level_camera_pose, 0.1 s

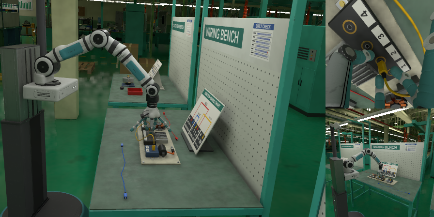R -33 644 1799, -1 100 7, -11 -7 99, 41, tips 0 -29 146, 112 -36 130, 17 23 146, -17 23 147, -113 -36 129. Base. Camera 1531, 2 27 96, 100 -6 0
R492661700499600507489493599041t500500500i500500500m500500500r500500500l500500500 B500500500

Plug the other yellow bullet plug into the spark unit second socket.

R492661701499600507489493599034t500503499i500499500m498498499r502497499l501500502
